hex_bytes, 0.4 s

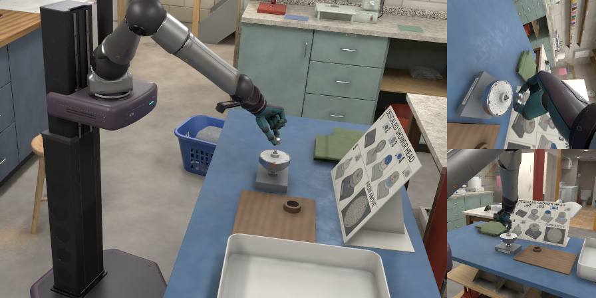R 217 714 1554, 48 85 -20, 38 0 93, 10, tips 18 30 124, 17 65 125, 7 45 63, -11 43 56, -22 41 51. Base. Camera 1701, 3 44 90, 100 -7 0

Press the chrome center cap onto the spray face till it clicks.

8197FC824800800800FFF7EE7FF801800800800800800800800800800800800800800800800
